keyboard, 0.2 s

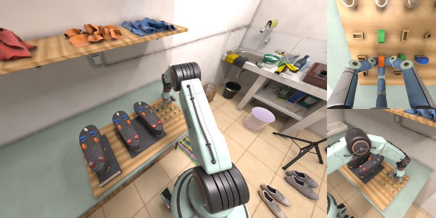R 26 680 665, -1 100 0, -99 -1 -12, 8, tips 0 -13 145, 10 6 144, -10 6 144. Base. Camera 714, 0 75 67, 100 0 0

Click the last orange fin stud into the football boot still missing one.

> r14 s1 x8
